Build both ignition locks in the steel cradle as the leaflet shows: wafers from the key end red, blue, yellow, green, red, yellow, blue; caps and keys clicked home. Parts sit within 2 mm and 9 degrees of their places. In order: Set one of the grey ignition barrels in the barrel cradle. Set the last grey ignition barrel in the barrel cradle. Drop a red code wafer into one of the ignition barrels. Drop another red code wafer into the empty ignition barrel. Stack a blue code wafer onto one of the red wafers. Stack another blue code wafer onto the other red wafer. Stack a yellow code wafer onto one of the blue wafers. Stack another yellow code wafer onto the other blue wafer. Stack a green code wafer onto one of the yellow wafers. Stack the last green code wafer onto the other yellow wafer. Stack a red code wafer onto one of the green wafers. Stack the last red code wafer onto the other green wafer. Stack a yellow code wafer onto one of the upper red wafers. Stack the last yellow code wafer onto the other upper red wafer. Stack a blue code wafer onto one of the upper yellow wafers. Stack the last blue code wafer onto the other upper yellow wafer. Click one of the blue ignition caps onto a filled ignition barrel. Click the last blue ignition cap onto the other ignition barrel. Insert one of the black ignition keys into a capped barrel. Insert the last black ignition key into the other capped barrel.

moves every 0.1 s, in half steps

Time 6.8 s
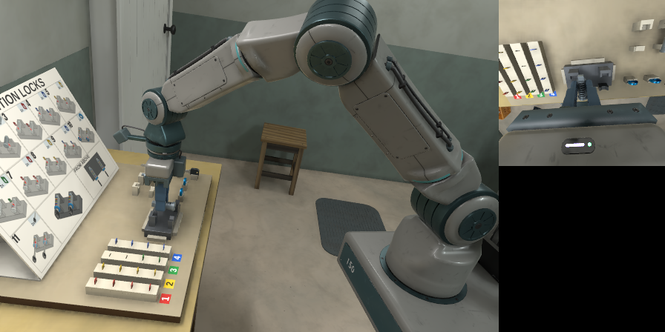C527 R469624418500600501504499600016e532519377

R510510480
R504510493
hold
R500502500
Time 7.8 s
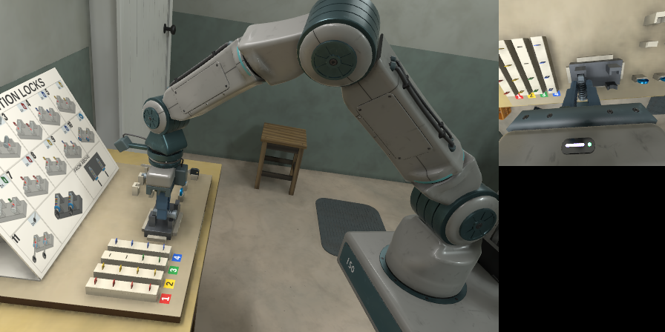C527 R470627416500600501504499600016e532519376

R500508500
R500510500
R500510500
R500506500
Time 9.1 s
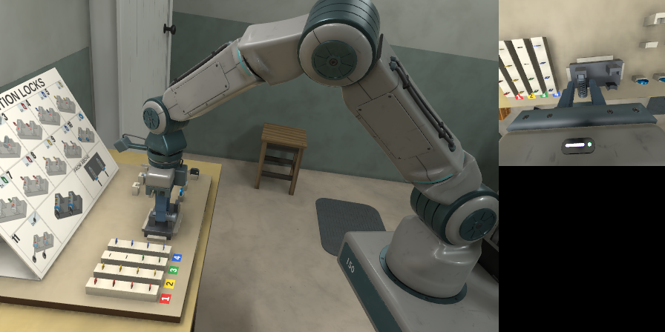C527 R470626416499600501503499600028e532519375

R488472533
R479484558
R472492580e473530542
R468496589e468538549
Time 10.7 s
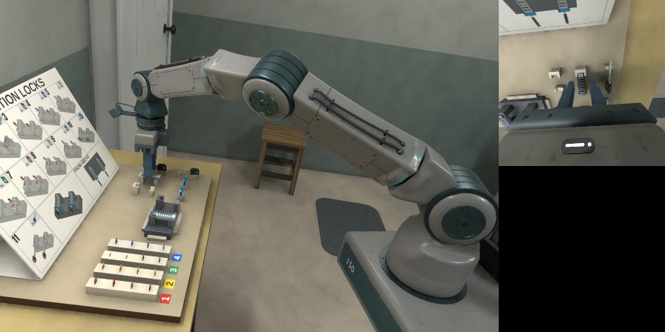C527 R452630464500600501503499600028e518547410

hold
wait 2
R501512498
R501522498
R498522499
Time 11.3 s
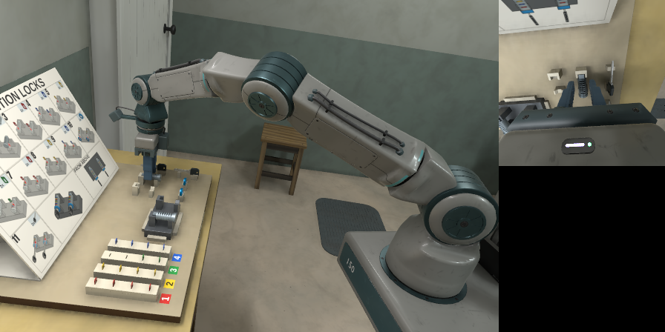C527 R452633463500600501503499600028e518547409

R500514500
hold
hold
hold
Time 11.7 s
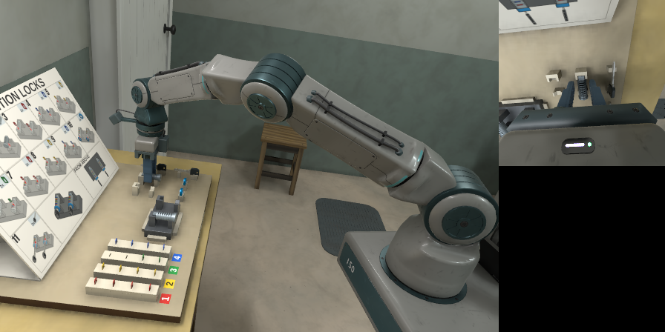C527 R453634463500600501503499600028e517548410

R499500502500500500472
hold
R500500500
hold
R500492500
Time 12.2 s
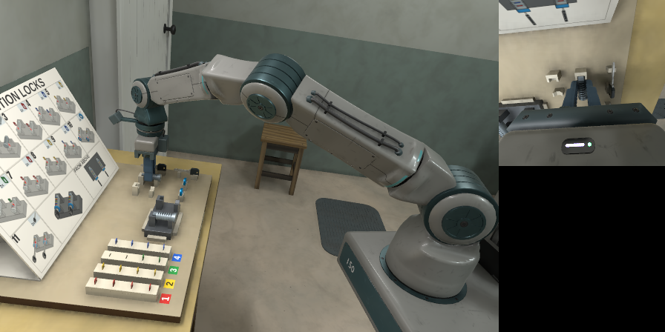C527 R452634463500600501503499600016e517548410

R500480500
R507466490
R516458472
R527458451e515440450
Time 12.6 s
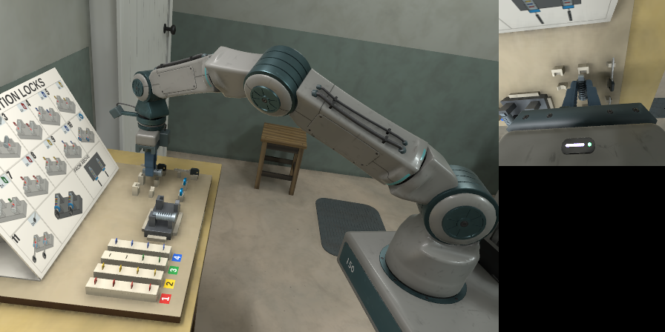C527 R454628461500600501503499600016e519543407

R535466435e520434437
R542480425e525434435
R543492423e528442439
R543500423e527450444
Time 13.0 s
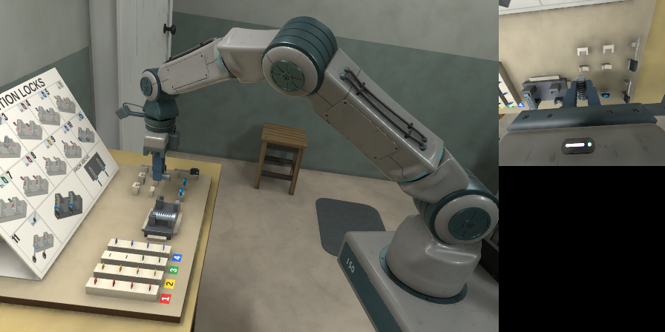C527 R462623446500600501503499600016e524529394

R543504423e528456446
R538506434e524464456
R529508452e517478470
R515510474e508490484
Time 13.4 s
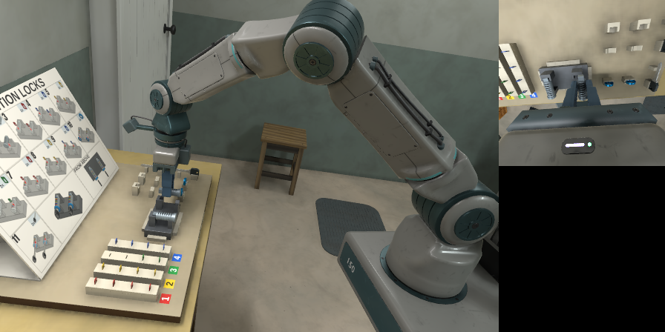C527 R470625433500600501504499600016e529522385

R505510489e502500494
R500508496e498502499
R500504500e497502501
Re499500502
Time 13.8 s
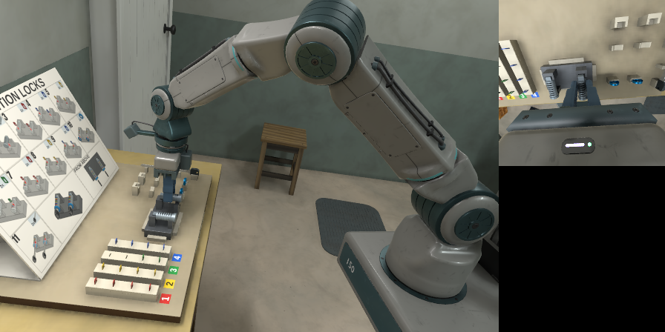C527 R470626431500600501504499600016e529522384

hold
hold
hold
R500502500
R500504500499500502500
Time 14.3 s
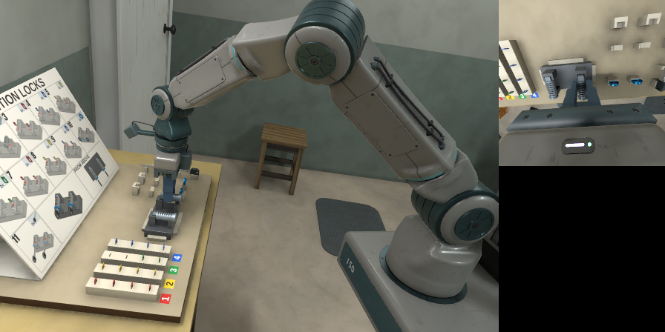C527 R470627432500600501504499600016e529522384

R500506500
R500508500
R500510500
R500510500
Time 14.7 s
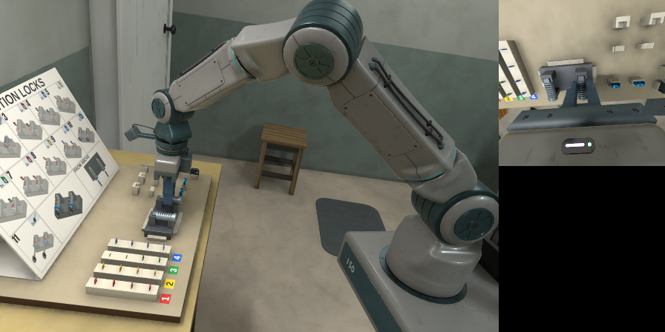C527 R470628432499600501504499600016e529522385

hold
R500502500
R500500500
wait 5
R500500500500500500512
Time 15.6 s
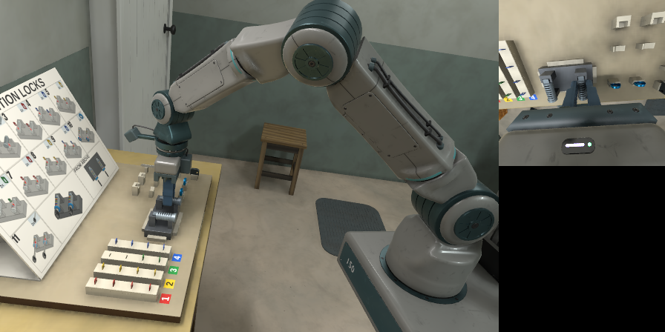C527 R470629432499600501504499600016e528523385

hold
hold
hold
R500494500
R500478500
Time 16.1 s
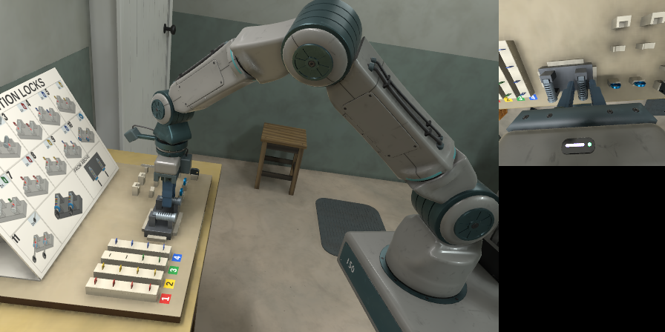C527 R470629432500600501504499600028e529523385

R500468496500494500481
R502476482500480500500
R502488468500468500500
R501492455500464500500
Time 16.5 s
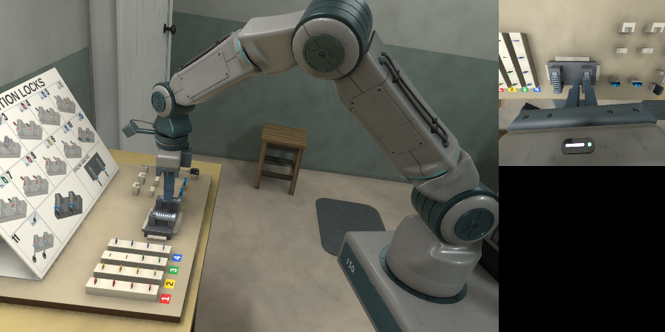C527 R470624428499600501491499600009e532519384

R502494449500464500500
R502496446500464500500
R503498444500462500500
R502498446500462500500
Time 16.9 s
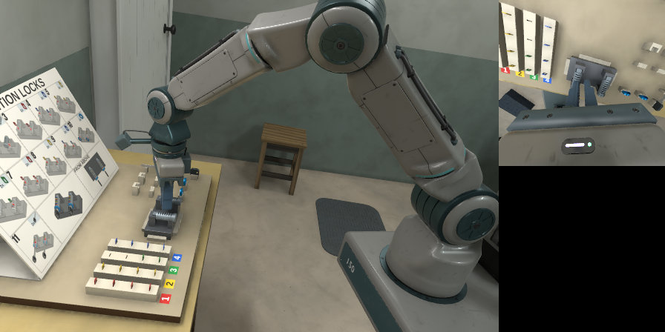C527 R471623417499600501465499594009e535515380

R503500447500464500500
R502500446500464500500
R503500444500464500500
R503500447500462500500
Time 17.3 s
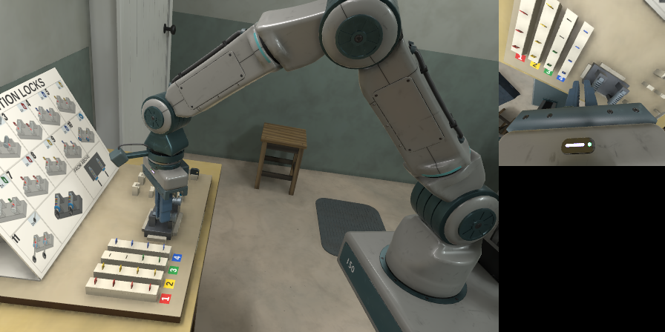C527 R471623406499600501441499581009e538513377

R502500446500462500500e509494479
R502498446500464500500
R503500444500464500500
R502500446500464500500
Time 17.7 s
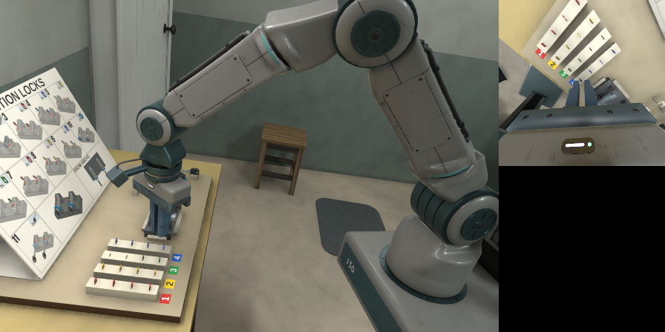C527 R472623394499600501422499562009e540511374

R502500446500464500500
R503500444500462500500
R503500447500462500500
R500504448500464500500
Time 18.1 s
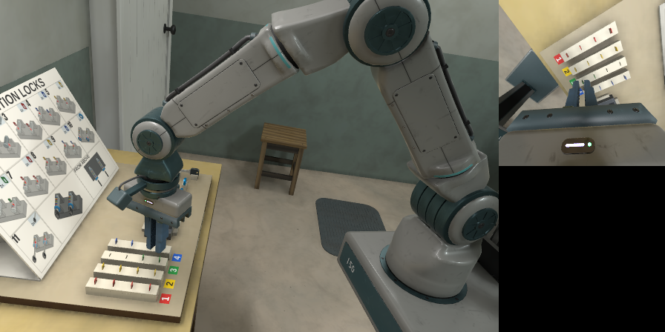C527 R472623383499600501408499539009e542510371

R502510446500464500500
R502516446500464500500
R503520452500466500500
R502524463500470500500
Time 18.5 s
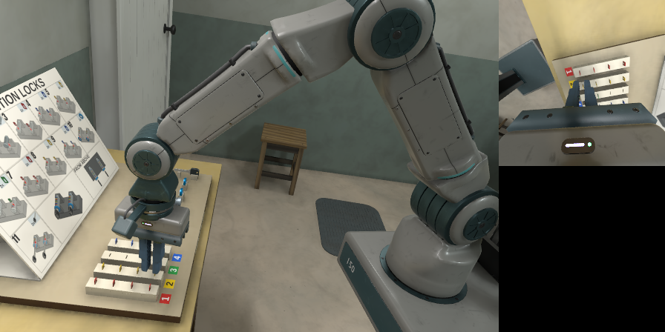C527 R473626372499600501401499513009e541511368

R501524477500478500500
R499518490
R499510497
R500504500
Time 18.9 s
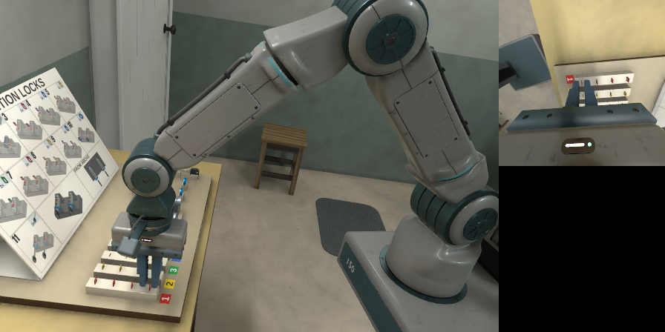C527 R473630369499600501400499504009e539513368

hold
hold
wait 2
R500508500
R501514498
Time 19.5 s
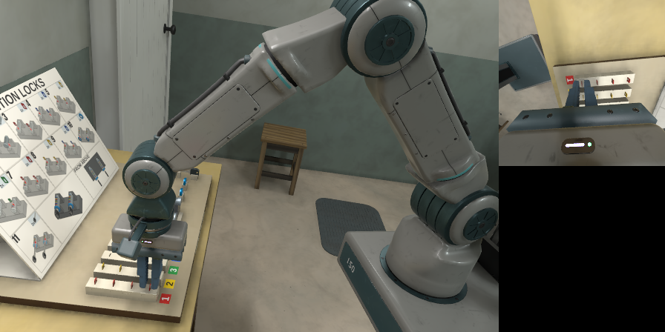C527 R473631369499600501400499504009e539513368

R501512498
R500506500
hold
R500500500498500499491
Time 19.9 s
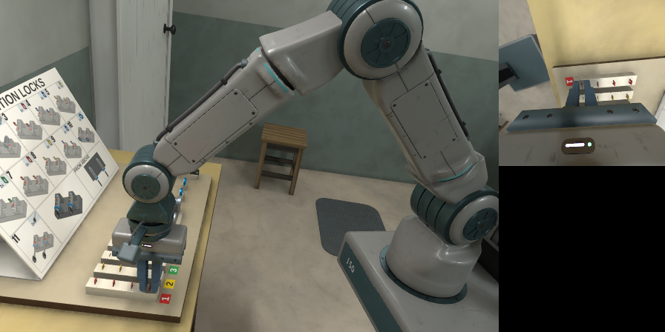C527 R473632369499600501400499504009e538514367

hold
hold
hold
R500494500
R500482500e510494492
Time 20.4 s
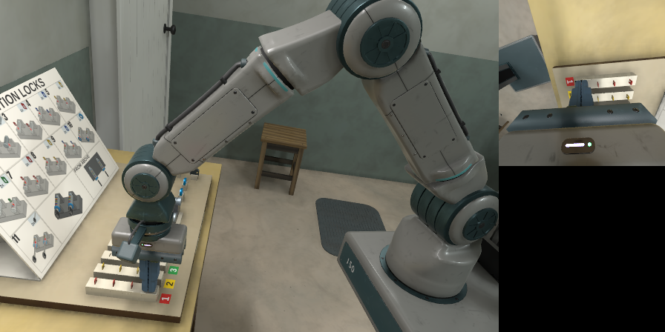C527 R473632368499600500400499504000e538514368

R500464514
R501446539
R502446570
R505464596
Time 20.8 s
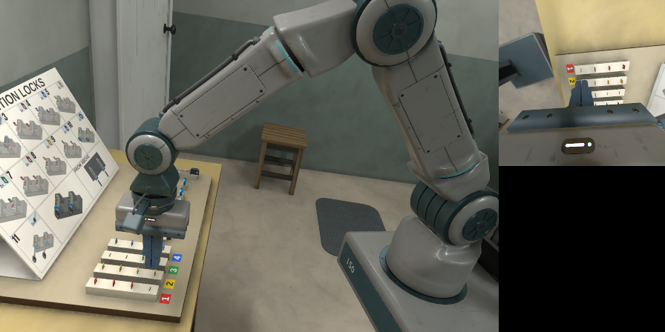C527 R473622376499600500400499504000e543510371

R504482608
R503492609
R504498608
R504502608
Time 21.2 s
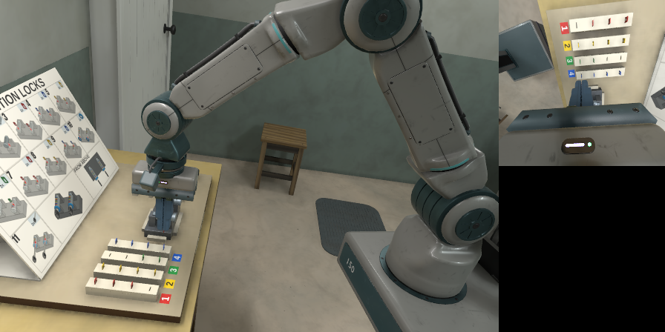C527 R474620399500600500400500504000e543509382

R503504595
R502504570
R503504540e493506510
R502506516e494504498
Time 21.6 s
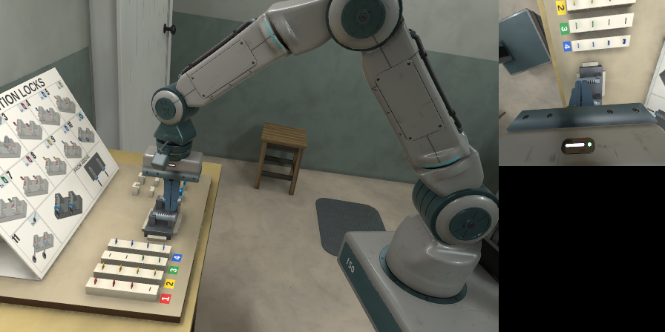C527 R474621414500600500400500504000e541510389

R499508502e495504497
Re497502501
hold
hold
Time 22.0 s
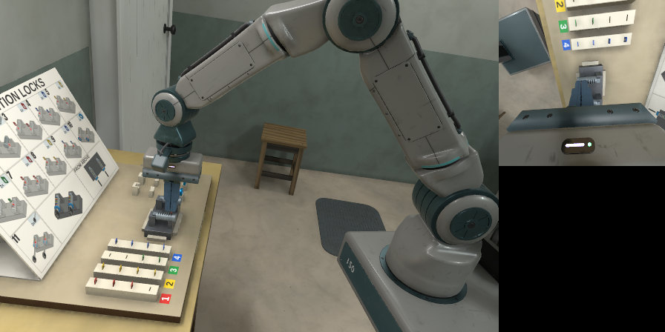C527 R474622414500600500400500504000e540510389

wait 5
R501502498
R501506498
R501510498
R500512500
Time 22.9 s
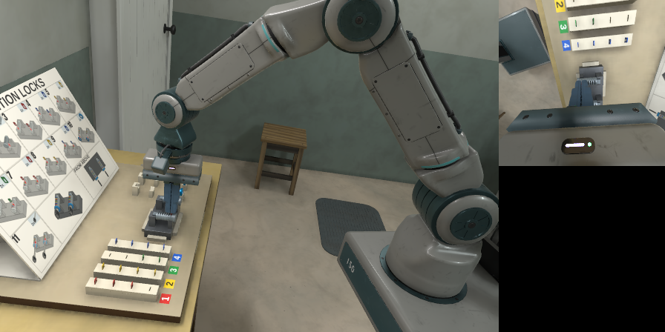C527 R474623414500600500400499504000e540511389

R500512500
R500512500
hold
hold
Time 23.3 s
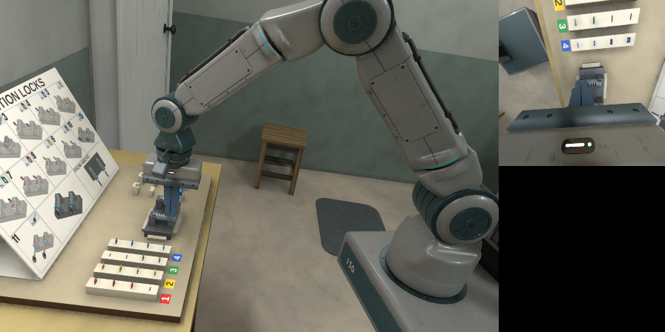C527 R474625414500600500400500504000e539512389

hold
R502500501502500501510
R500500500502500501509
R500500500
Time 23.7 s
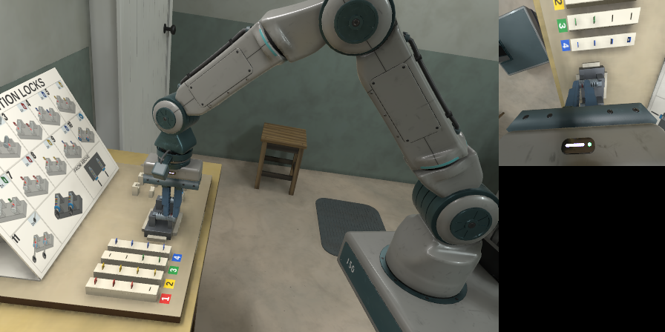C527 R474625414499600501400499504009e539512389

hold
R500496500
R500488496
R498486482
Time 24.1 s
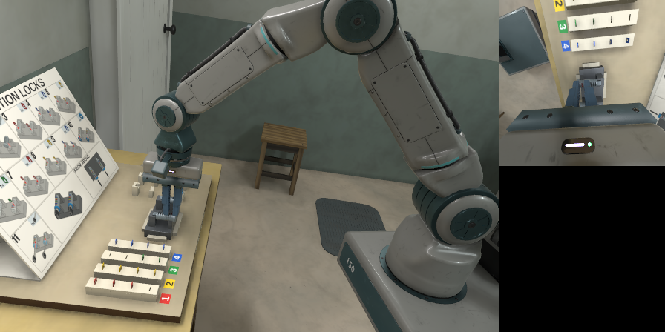C527 R474624414499600501400499504009e539511389

R493492460
R485498435
R480500413
R480500399
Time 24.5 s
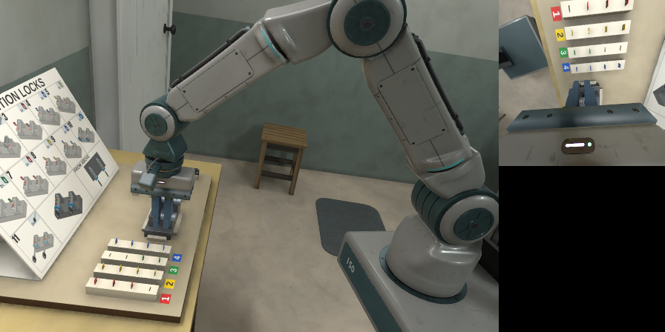C527 R471623399499600501400499504009e540511383

R479500393
R477504392
R476514394e487522444
R480524406
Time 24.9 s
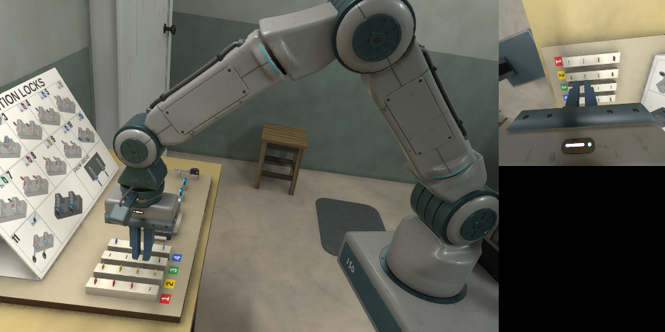C527 R466625376499600501400499504009e538514372

R485532431
R490532460500500500500
R496524483
R499512494
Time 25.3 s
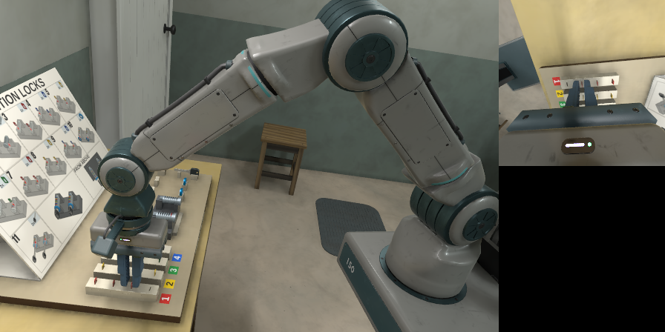C527 R465631369499600501400499504009e535518366

hold
hold
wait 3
R500504500
R500508500
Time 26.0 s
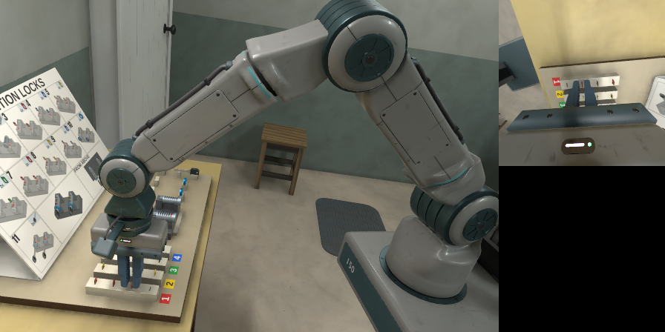C527 R465631369499600501400499504009e535518366

R500508500
hold
hold
R500500500500500500491
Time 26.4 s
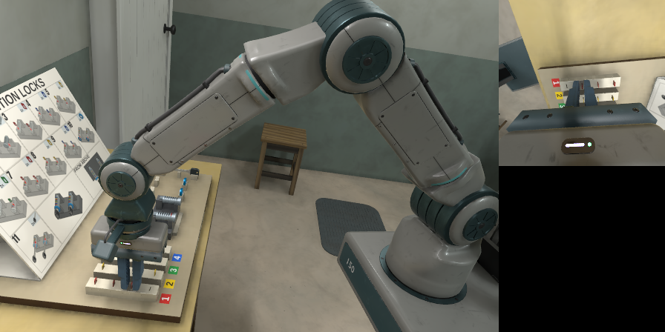C527 R465632369499600501400499504009e534519366

hold
hold
hold
R502498501
R502488501
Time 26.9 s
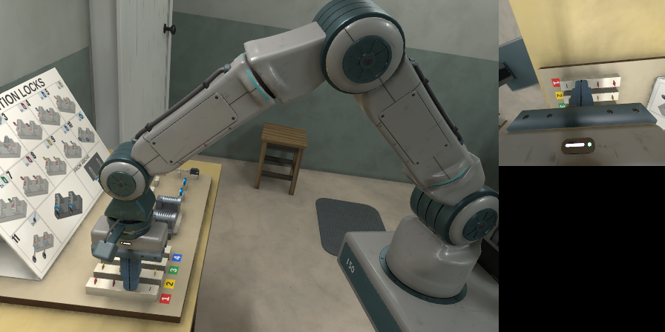C527 R465632369499600501400499504000e534519366

R501474506
R504456524
R507448548
R511454574
